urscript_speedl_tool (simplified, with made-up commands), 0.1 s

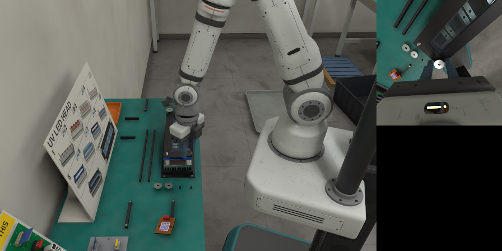R -7 701 776, 0 100 0, 63 0 77, 32. Base. Camera 1600, 0 61 79, 100 1 0

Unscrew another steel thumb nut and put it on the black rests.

speedl(in_tool([0.000, 0.000, 0.000, 0.00, 0.00, 2.23]), a=5)
rq_move(164)
set_base([0.000, 0.000, 0.00])
